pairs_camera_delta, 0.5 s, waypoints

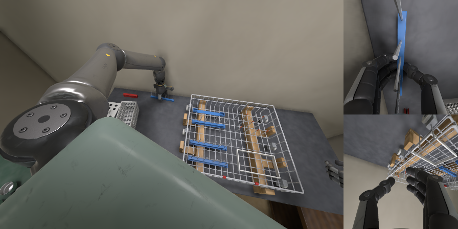R 616 195 427, -13 -13 98, -91 41 -7, 25, tips 0 -22 145, 23 20 147, 0 21 146, -23 20 147. L -77 -135 926, 1 53 85, -28 81 -51, 9, tips 0 13 145, 23 -15 146, 0 -14 147, -23 -13 147. Base. Camera 733, 0 -53 -85

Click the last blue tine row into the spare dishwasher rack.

R: position x=+0 y=+0 z=+0 thumb thumb_x=+0 thumb_y=+0 thumb_z=+0 index index_x=+0 index_y=+1 index_z=+0 middle middle_x=+0 middle_y=+0 middle_z=+0 ring ring_x=+0 ring_y=+0 ring_z=+0 | L: position x=+1 y=-25 z=-66 rotation rx=+0.0 ry=+0.3 rz=+0.4 grip=-9 thumb thumb_x=+0 thumb_y=-12 thumb_z=-5 index index_x=+0 index_y=+6 index_z=-2 middle middle_x=+0 middle_y=+6 middle_z=-2 ring ring_x=+0 ring_y=+8 ring_z=-2 | base forward=+0 left=+0 turn_left=+0.0
